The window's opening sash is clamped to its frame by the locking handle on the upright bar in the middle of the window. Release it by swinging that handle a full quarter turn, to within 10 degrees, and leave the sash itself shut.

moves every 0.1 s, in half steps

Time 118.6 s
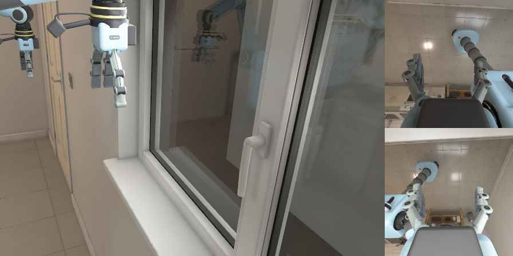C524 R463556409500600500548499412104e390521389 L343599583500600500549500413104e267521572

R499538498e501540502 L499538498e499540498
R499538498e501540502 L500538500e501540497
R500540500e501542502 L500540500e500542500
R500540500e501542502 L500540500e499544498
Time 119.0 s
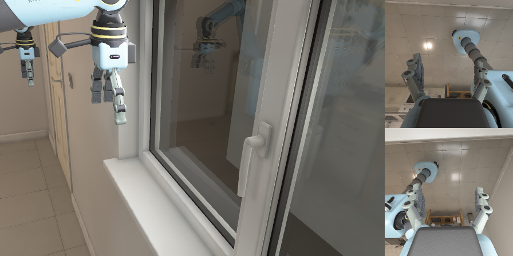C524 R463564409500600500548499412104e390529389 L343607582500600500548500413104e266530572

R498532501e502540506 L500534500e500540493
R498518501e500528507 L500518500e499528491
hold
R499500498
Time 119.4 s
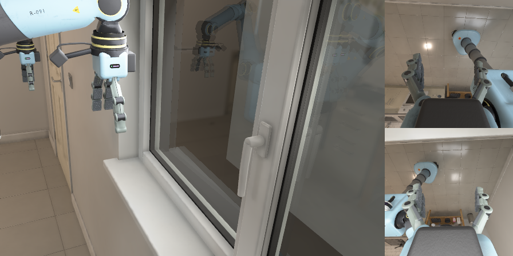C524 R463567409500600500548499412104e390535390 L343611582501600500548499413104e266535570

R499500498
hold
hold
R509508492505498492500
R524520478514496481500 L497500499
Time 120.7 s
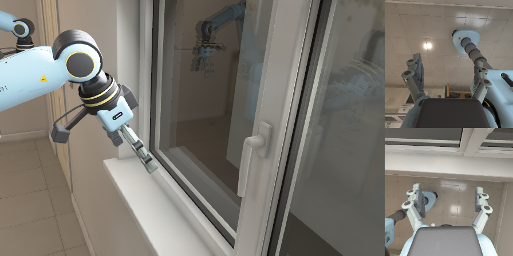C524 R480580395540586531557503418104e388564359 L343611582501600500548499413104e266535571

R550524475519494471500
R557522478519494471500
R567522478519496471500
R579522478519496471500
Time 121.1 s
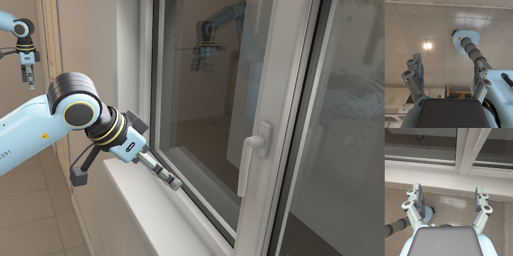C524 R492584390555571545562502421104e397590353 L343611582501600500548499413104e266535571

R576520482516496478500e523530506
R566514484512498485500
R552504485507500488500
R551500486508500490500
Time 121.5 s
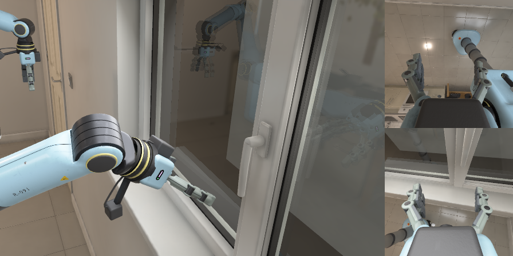C524 R506588387561558553564502423104e399587354 L343611582501600500548500413104e266535570

R562502486509500492500
R576504485507500493500
R569500489505502492500
R538496497
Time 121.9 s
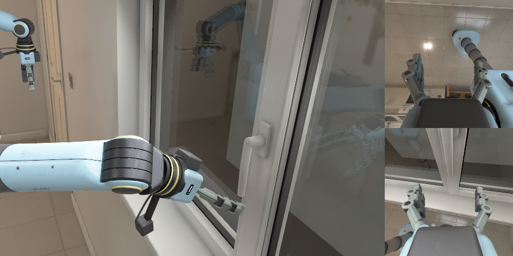C524 R520589384564552557565503424104e406573364 L343611582501600500548500413104e266535570

R510494501501500497500
hold
R500496500
hold
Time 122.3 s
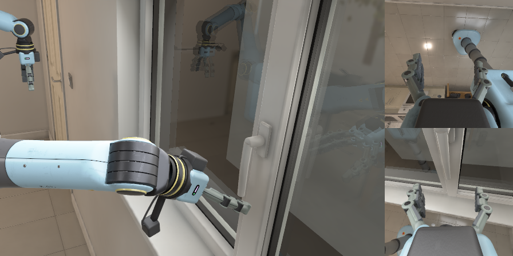C524 R521588384564551557565503424104e407572366 L342611582501600500548500413104e266535570

hold
hold
hold
hold
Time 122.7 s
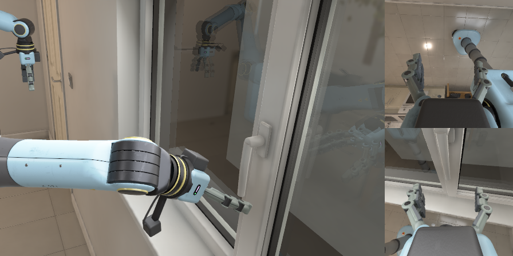C524 R521588384564551557565503424104e408572366 L343611582501600500548500413104e266535570

hold
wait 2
R498500497499502498500
R498502494496502498500
R498502489494502499500
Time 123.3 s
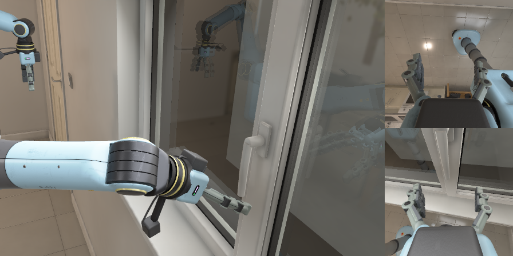C524 R521588384565551556564501424104e407572365 L343611582501600500548499413104e266535570

R499502487490504499500
R501504483489506498500
R501502480485506495500
R502500477484508494500
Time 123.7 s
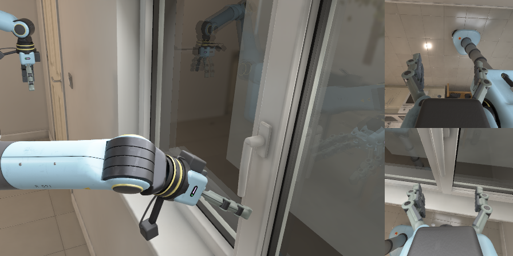C524 R521589380568554549562494422104e405573364 L343611582501600500548500413104e266535570

R503498475482508490500
R503494472481510489500
R507488470478510488500
R508480469476510485500
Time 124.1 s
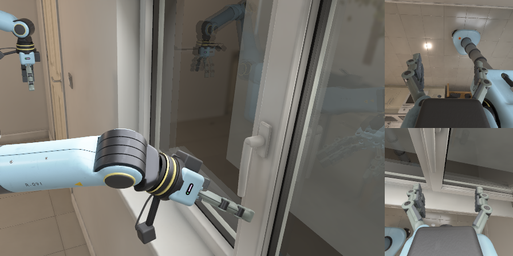C524 R522588374575555537555478420104e402575361 L343611582501600500548500413104e266535570

R509470470475512480500
R510460472475512476500
R509448473473512470500
R507434474473510465500
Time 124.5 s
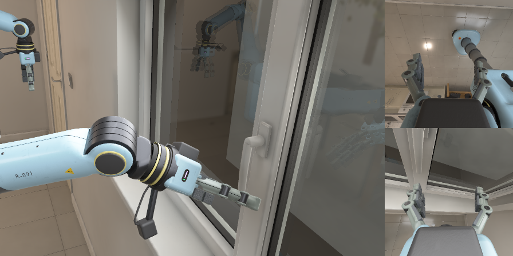C524 R524580368586546520543455422104e399578357 L343611582501600500548499413104e266535570

R506420480473510462500
R502408484471510459500
R495394492471510455500
R488384496475510450500
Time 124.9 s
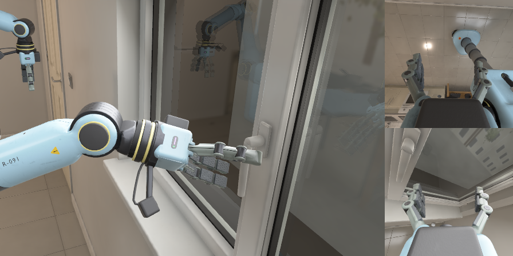C524 R524561364597522507520430431104e397583355 L343611582500600500548500413104e266535570

R500400496494512449500
R517430494517508453500
R527454494528500458500
R523466499531490463500
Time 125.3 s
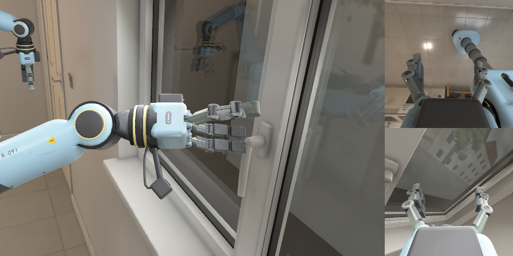C524 R526545363599489501493432427104e398585354 L343611582501600500548500413104e266535570

R515474509529482467500
R509482518524476475500
R507494526520470483500
R506506534518466491500
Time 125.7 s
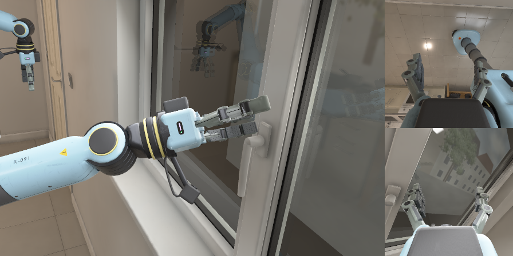C524 R529541367594469514495448415104e400584356 L343611582501600500548500413104e266535570

R503520541516462499500
R500534545513460509500
R499546546511460517500
R498556544508462523500
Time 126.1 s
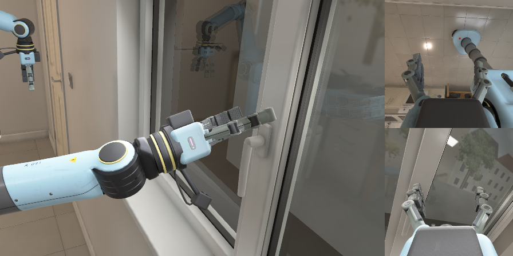C524 R529547376588471536522457412104e401584357 L343611582501600500548500413104e266535570

R497566540505464530500
R494572535506468534500
R491574530505474537500
R490574521503478541500
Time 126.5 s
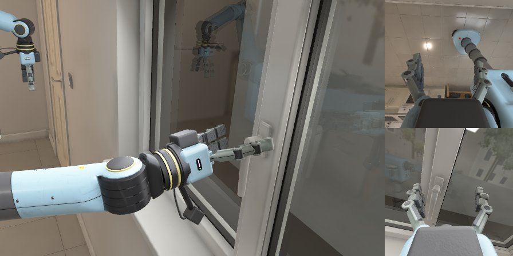C524 R528562384583489555550469419104e403584358 L343611582501600500548500413104e266535570

R488574515503482541500
R486568511502486539500
R485562507499488536500
R488556503499492532500
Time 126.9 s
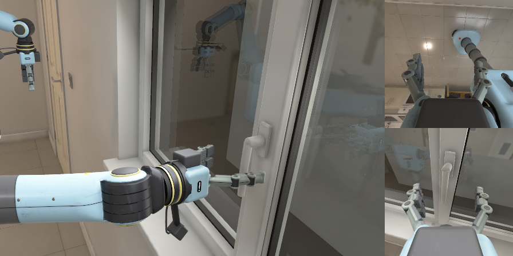C524 R526577386576511564565487425104e404583359 L343611582501600500548500413104e266535570

R488548500500496529500
R488538500499496524500
R490528499499498517500
R494518499500498512500
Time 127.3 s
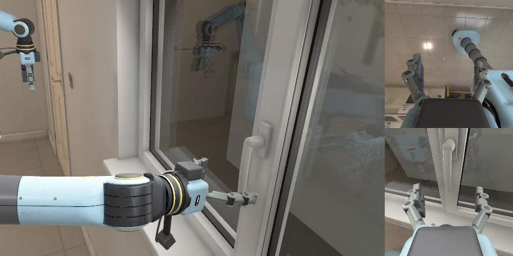C524 R524585386571524566568498427104e405583359 L343611582501600500548500413104e266535570

R497510499500500507500
hold
R498500501
hold
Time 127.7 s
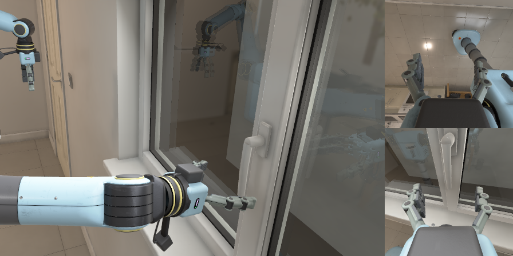C524 R523587386570526566568500427104e405583360 L343611582501600500548500413104e266535570

hold
R517506515500500500460
R534512530500500500460
R542514539500500500460
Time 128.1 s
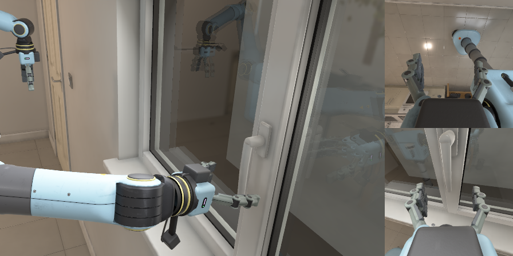C524 R528589390570526566569500427089e408579363 L343611582501600500548500413104e266535570

R536512534499500498460
R523508521499500498460
R510504508500500500460
R503500501500502500460
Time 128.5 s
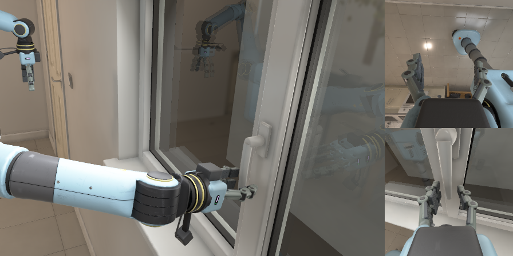C524 R532590395570526567569500428032e414575370 L343611582501600500548500413104e266535570

R502500499499502498460
R505498492490500495500
R511498481478500488500
R518496472470502483500
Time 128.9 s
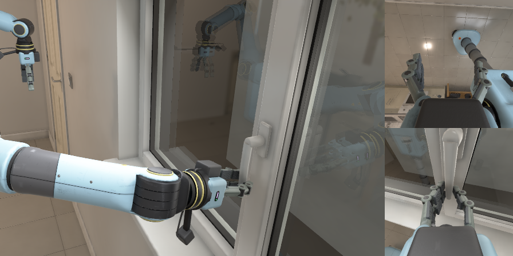C524 R532590395570529565570491429018e414574371 L342611583501600499549499413104e266535570

R524494460465504480500
R529490453460504476500
R531486452459504474500
R530484454461504473500
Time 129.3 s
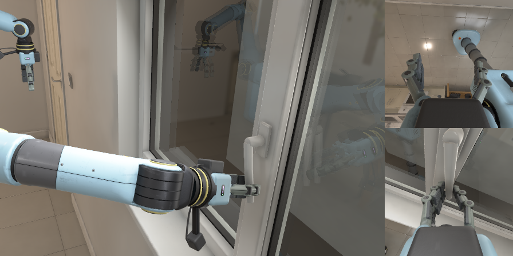C524 R535589389574535558568466435018e416573374 L342611583501600500548499412104e267535570

R528480455461504473500
R529476460461504473500 L502498496
R528474463461504473500
R527470464461504473500
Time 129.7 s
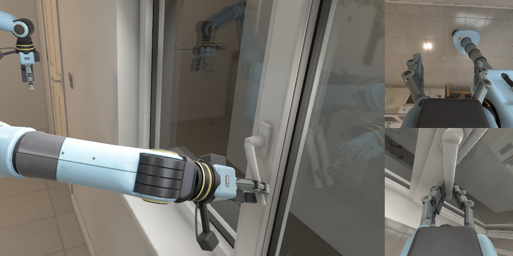C524 R538586384578538549561441447017e418572376 L342611583501600500548499412104e266535571

R526468467463504472500
R526466467463504472500
R525464469462504470500
R523460473460502471500 L505500497
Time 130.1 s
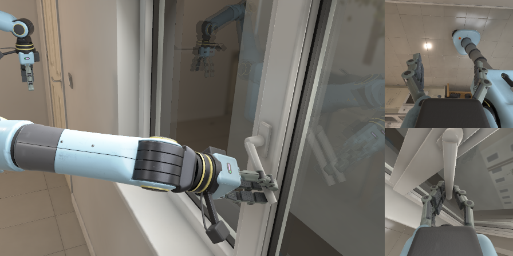C524 R541582380584538539552422465017e417570377 L342611583501600500548499413104e266536571

R523460476460502471500
R522458479462502470500
R519456481463502472500
R518454484462500470500
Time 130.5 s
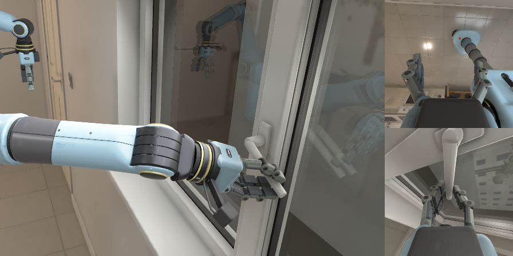C524 R542576377589535530540410486017e415567377 L342611583501600500548499413104e266535571

R516454487462500470500
R515452490462500470500
R513452494462500470500
R512454497464498473500
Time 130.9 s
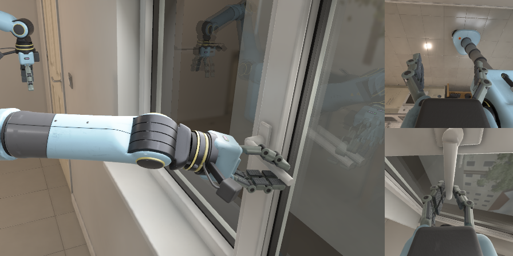C524 R543570375593529522528404509017e413565376 L342611582501600500548499413104e266535571

R512460500470498476500
R510468501480498480500
R510476501489498486500
hold
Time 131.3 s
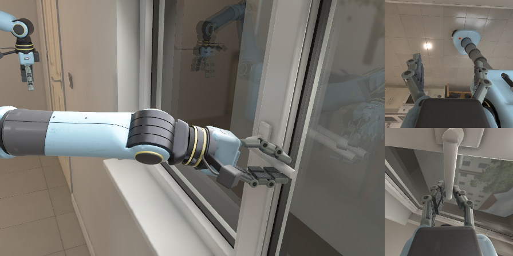C524 R543568375595526519523404518017e412564375 L342611582501600500548499413104e266535571

hold
R510488501503498493540
R507494500511498498540
R506500501509498499540
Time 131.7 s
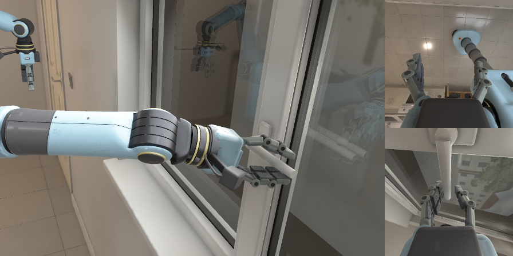C524 R545567375594526521523404513033e412564376 L343611582501600500549500413104e266535570

R496506500504498500540
R473496491502498499540
R449488483500498500540 L494498499
R430482483500498500538
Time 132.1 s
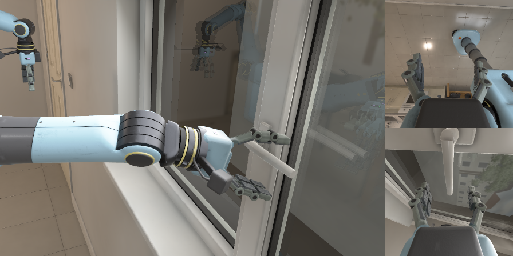C524 R538567373594526522523404512087e408566370 L343611582500600500548499412104e266535571

R422480486
R427478490
R434480490
R446484490
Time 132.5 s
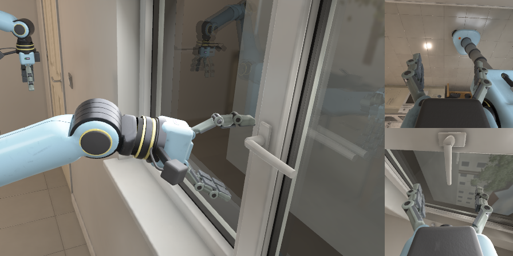C524 R522562370594525522523403512104e397580356 L343611582501600500548499413104e266536571

R460490493
R476494496
hold
hold
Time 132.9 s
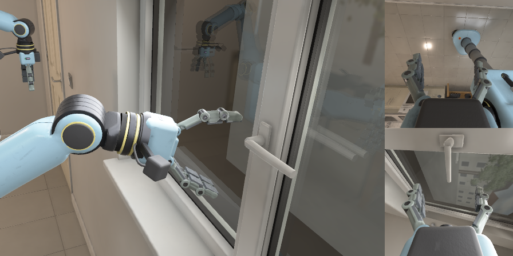C524 R518561369594525522523403512104e398590353 L343611582501600500548500413104e266535571

hold
hold
hold
hold
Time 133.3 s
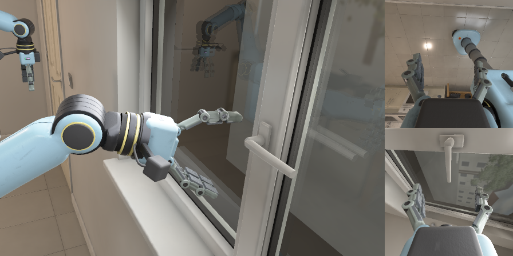C524 R518561369594525522523403512104e398590353 L343611582501600500548500413104e266535571

hold
hold
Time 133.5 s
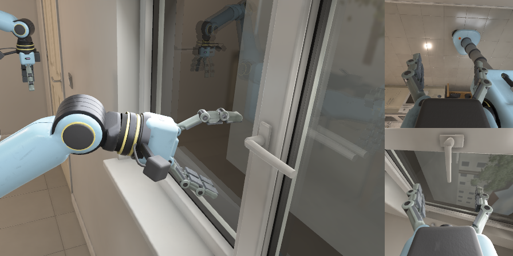C524 R518561369594525522523403512104e398590353 L343611582501600500548500413104e266535571

hold
hold
hold
hold
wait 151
done
